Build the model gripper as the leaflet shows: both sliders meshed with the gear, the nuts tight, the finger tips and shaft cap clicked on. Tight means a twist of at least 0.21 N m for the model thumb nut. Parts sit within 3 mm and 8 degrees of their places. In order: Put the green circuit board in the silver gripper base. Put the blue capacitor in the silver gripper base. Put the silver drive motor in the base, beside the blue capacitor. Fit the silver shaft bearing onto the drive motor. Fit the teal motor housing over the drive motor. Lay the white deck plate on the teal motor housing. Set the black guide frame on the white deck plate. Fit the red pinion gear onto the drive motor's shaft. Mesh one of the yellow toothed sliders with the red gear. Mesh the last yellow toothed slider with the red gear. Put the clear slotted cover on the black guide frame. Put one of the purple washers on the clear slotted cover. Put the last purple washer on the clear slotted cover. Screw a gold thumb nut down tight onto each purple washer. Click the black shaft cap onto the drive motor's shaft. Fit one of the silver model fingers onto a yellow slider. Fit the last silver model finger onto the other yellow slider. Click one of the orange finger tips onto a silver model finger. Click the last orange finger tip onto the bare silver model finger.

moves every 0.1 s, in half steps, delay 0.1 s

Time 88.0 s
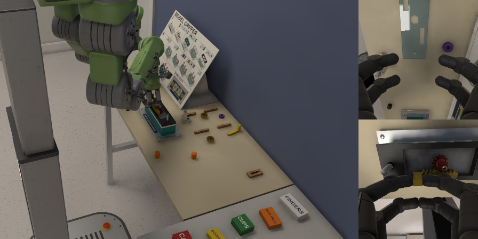C536 R484731597500600500542500409008t518488631i518511630m482507628r482493628e469669522 L461731670500600500591500542054t518535635i518465636m482465635r482535635e430678600

R499506497
hold
R499500497
hold
hold
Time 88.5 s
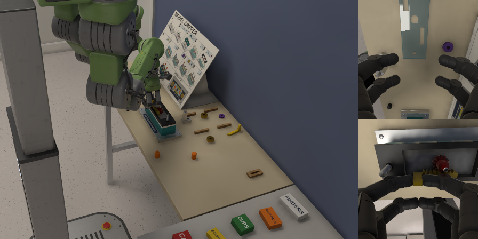C536 R484733597500600499542500409008t518488631i518511630m482507628r482493628e469670522 L461731670500600500591500542054t518535635i518465636m482465635r482535635e430678600

hold
R499502497
R499506497t500503499i500495497m500499499r500501499
R499506497t500501500i500498499m500499500r500501500
R499504497t500499500i500501500m500501500r500499500
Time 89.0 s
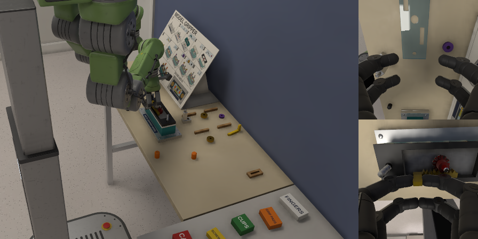C536 R484733597500600500542500409008t518488631i518511630m482507628r482493628e469670522 L461731670500600500591500542054t518535635i518465636m482465635r482535635e430678600

Ri500501500
Rt500498500i500502500m500502500r500498500
Rt500497500i500502500m500503500r500497500
Rt500494500i500506500m500508501r500492501
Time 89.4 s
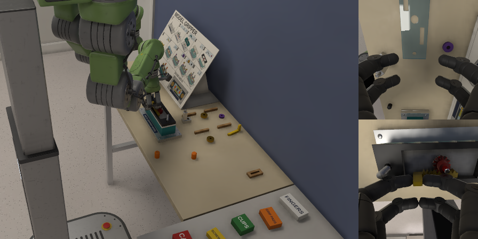C536 R484734597500600500542500409012t518486631i518514631m482508628r482492629e469670522 L461731670500600500591500542054t518535635i518465636m482465635r482535635e430678600

Rt500496499i500504499m500508501r500492501
R499496497i500503500
R499484497m500503501r500496501
R503468495500504500500t500501500m500502501
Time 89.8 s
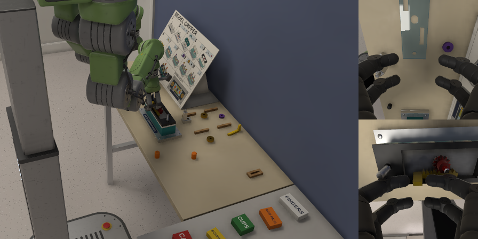C536 R484734597500600500542500409021t518481630i518518630m482516630r482484630e469670522 L461731670500600500591500542054t518535635i518465636m482465635r482535635e430678600

R524450482500528500500
R546444469500556500500t500502500i500499499m500500501
R566460454500578500500i500499500r500501500
R578484446498590499500
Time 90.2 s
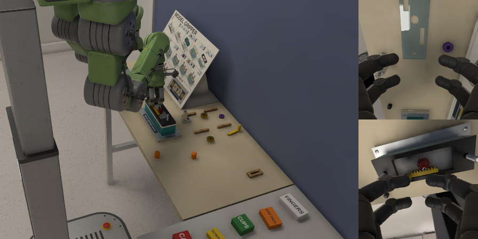C536 R491724593500600500517500401019t518483630i518518630m482517631r482482630e470669519 L461731670500600500591500542054t518535635i518465636m482465635r482535635e430678600

R581500445498596499500
R578506448498598499500 L499498497
R572508450498598499500
R570510451498596499500
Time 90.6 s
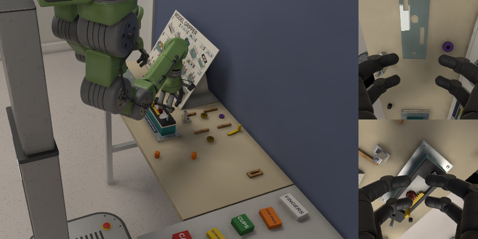C536 R507724582499600500449500414018t518483630i518517631m482517631r482483630e473671514 L461731670500600500591500542054t518535635i518465636m482465635r482535635e430678600

R569508453500596500500
R569508453501596498500
R569510453499596497500
R569510453498594499500
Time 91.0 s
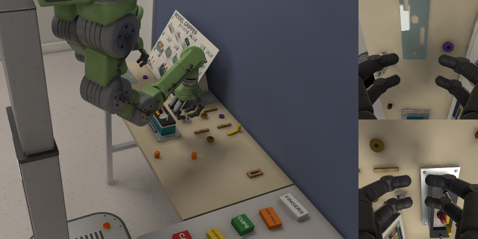C536 R522726573500600501406500467018t518483630i518517631m482517631r482483630e477673510 L461731670500600500591500542054t518535635i518465636m482465635r482535635e429678600

R570508451498594499500
R573508448498596499500
R578508448500594500500
R578510446501590498500
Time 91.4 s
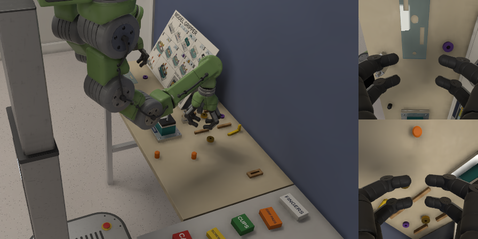C536 R537728563499600500406499535018t518483630i518517631m482517631r482483630e482674509 L461731670500600500591500542054t518535635i518465636m482465635r482535635e429678600

R573510448499578497500
R561508456498560499500
R544504468498540499500
R527502480501524498500
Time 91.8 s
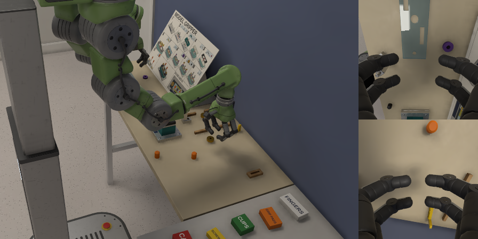C536 R552730553499600500436500577018t518483630i518517631m482517631r482483630e489674508 L461731670500600500591500542054t518535635i518465636m482465635r482535635e429678600

R511500490501510498500
hold
hold
hold
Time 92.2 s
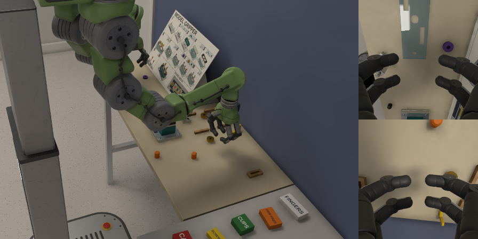C536 R554731551500600500442500581018t518483630i518517631m482517631r482483630e491674508 L461731670500600500591500542054t518535635i518465636m482465635r482535635e429678600

B500501500
B503508500
B508520500
B513534500
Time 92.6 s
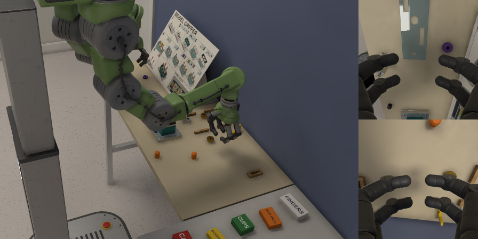C536 R554731553500600501442499581018t518483630i518517631m482517631r482483630e490674509 L461730671500600501591500542054t518535635i518465636m482465635r482535635e429678601

B517544500
B518549500
B518547500
B515538499
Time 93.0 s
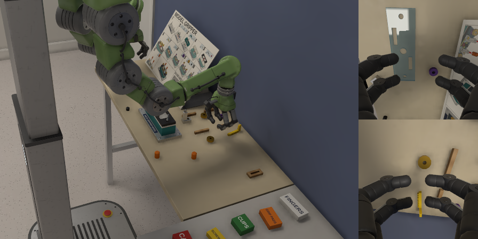C536 R553731574500600500441500581018t518483630i518517631m482517631r482483630e489674527 L459731692500600500591500542054t518535635i518465636m482465635r482535635e428678619

B510525499
B504511500
hold
hold
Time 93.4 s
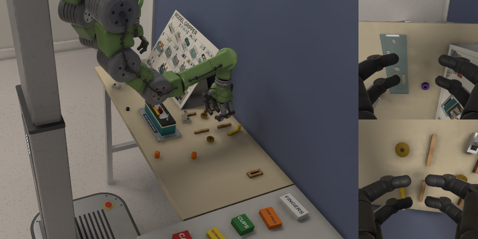C536 R552731583500600500442500581018t518483630i518517631m482517631r482483630e488674539 L459731702500600500591500542054t518535635i518465636m482465635r482535635e427678631

hold
hold
hold
hold
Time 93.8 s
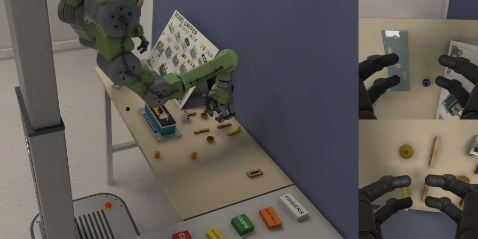C536 R552731582500600500442500581018t518483630i518517631m482517631r482483630e488674539 L459730700500600500591500542054t518535635i518465636m482465635r482535635e427678631

hold
hold
hold
hold
